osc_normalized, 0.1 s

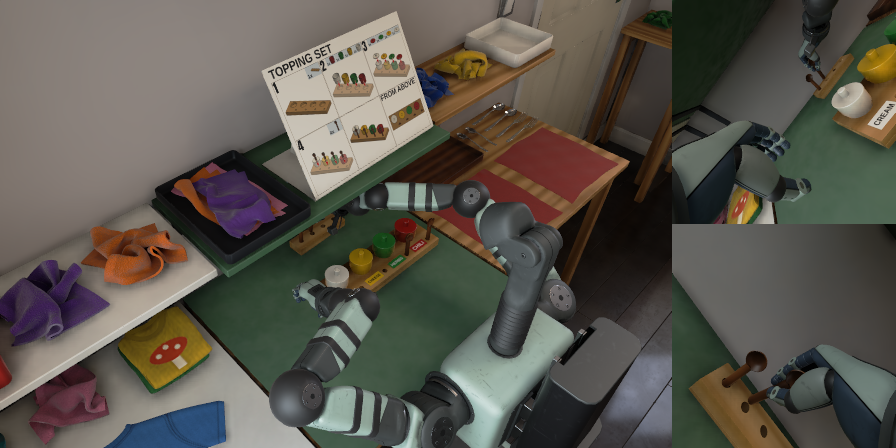R 713 -52 91, 34 6 -94, 92 16 35, 3, tips 14 31 104, 17 46 105, 3 48 106, -11 41 102. L 447 170 134, 25 -3 -97, -96 9 -26, 45, tips 13 -11 105, 18 -68 105, 3 -68 105, -10 -69 102. Base. Camera -198 677 1165, 54 -49 -69, -68 -74 -1

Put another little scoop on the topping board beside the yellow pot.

[-0.041, -0.012, 0.007, -0.010, -0.016, -0.001, 1.00, 0.000, 0.000, 0.000, 0.000, 0.000, 0.000, 0.000, 0.000, 0.000, 0.000, 0.000, 0.000, 0.000, 0.000, 0.000, 0.000, 0.000, 0.000, -0.10, 0.000, 0.000, 0.000, 0.000, 0.000, 0.000, 0.000, 0.000, 0.000, 0.000, 0.000, 0.000, 0.000, 0.000, 0.000]
